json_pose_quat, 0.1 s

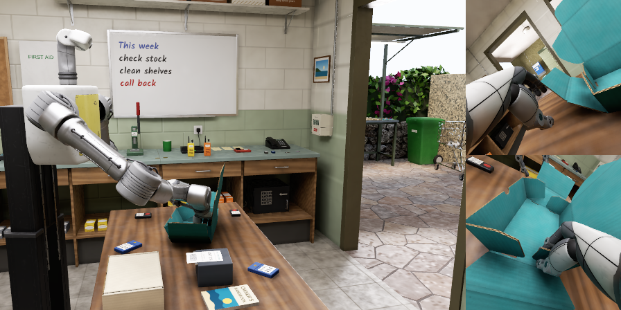R 521 43 17, -12 -2 -99, 20 98 -5, 0, tips 17 39 134, 25 52 134, 6 52 133, -11 53 130. L 410 372 78, 59 18 -79, -75 -24 -61, 58, tips 13 -14 134, 25 -88 135, 7 -88 135, -11 -88 132. Base. Camera 690 -1428 619, -2 98 -17, 100 2 0
{"right": {"position": [0.521, 0.043, 0.017], "rotation": [0.057, -0.104, -0.993, 0.018], "gripper": 0.000, "thumb": [0.017, 0.039, 0.134], "index": [0.025, 0.052, 0.134], "middle": [0.006, 0.052, 0.133], "ring": [-0.011, 0.053, 0.130]}, "left": {"position": [0.410, 0.372, 0.078], "rotation": [0.261, -0.765, 0.556, -0.193], "gripper": 0.058, "thumb": [0.013, -0.014, 0.134], "index": [0.025, -0.088, 0.135], "middle": [0.007, -0.088, 0.135], "ring": [-0.011, -0.088, 0.132]}, "base": [0.000, 0.000, 0.000]}

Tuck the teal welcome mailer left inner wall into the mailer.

{"right": {"position": [0.514, 0.041, -0.003], "rotation": [0.081, -0.105, -0.991, 0.027], "thumb": [0.019, 0.062, 0.126], "index": [0.022, 0.042, 0.130], "middle": [0.006, 0.050, 0.132], "ring": [-0.011, 0.052, 0.130]}, "left": {"position": [0.409, 0.331, 0.069], "rotation": [0.260, -0.766, 0.556, -0.192], "index": [0.025, -0.087, 0.135]}}
